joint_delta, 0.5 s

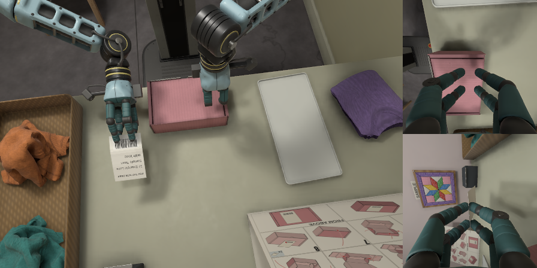R joints 87 34 -121 103 -6 -68 -62, 626 -131 913, 96 0 -27, -27 0 -96, 0, tips 18 -8 130, 19 5 130, -19 7 131, -19 -6 131. L joints 79 25 -80 80 78 -92 -127, 539 97 912, 3 0 -100, 100 0 3, 16, tips 18 16 131, 19 -16 131, -19 -16 131, -19 16 131. Torso joints 676. Base. Camera 848 43 1507, -33 2 -94, 12 99 -2

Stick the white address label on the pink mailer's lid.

R448378519605520261492500t500503499i500494497m500494497r500507497 L502500501500501498500501t500500500i500500500m500500500r500500500 T498 B500500500
